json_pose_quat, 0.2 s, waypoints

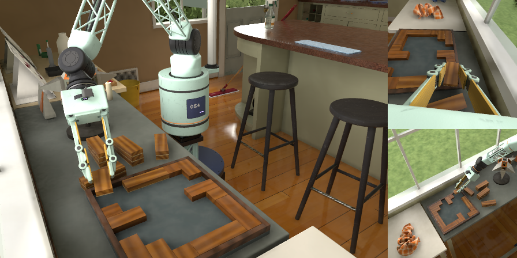R 799 -725 100, 71 -12 -69, -19 -98 -3, 43. Base. Camera 1561 -887 581, -77 47 -44, 53 85 -2
{"arm": {"position": [0.799, -0.725, 0.100], "rotation": [0.024, 0.915, -0.092, 0.393], "gripper": 0.043}, "base": [0.000, 0.000, 0.000]}

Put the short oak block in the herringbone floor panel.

{"arm": {"position": [0.807, -0.729, 0.093], "rotation": [0.005, 0.902, -0.028, 0.431], "gripper": 0.034}}
